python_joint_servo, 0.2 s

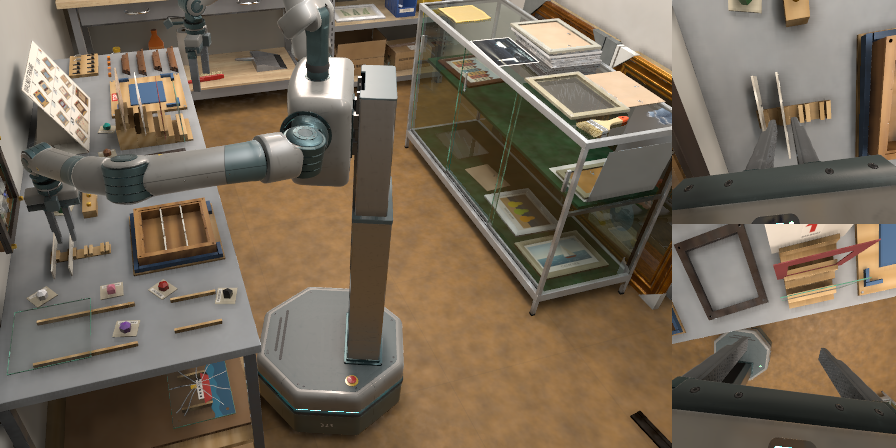R joints -22 134 23 119 124 -67 39, 482 -361 254, 0 0 -100, 0 -100 0, 128. L joints 98 33 -110 70 102 -78 -35, 739 284 72, 0 0 -100, -94 -35 0, 26. Torso joints 723. Base. Camera -65 1553 1190, 3 -78 -63, -100 -5 2
right.servo_j([-0.389, 2.333, 0.396, 2.074, 2.165, -1.170, 0.683])
right.gripper.move(0.128)
left.servo_j([1.705, 0.573, -1.915, 1.217, 1.774, -1.356, -0.613])
left.gripper.move(0.026)
torso.move(0.723)
base.move(0.000, 0.000, 0.000)

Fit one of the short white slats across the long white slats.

right.servo_j([-0.391, 2.334, 0.397, 2.072, 2.165, -1.170, 0.682])
left.servo_j([1.678, 0.570, -1.916, 1.212, 1.759, -1.333, -0.611])
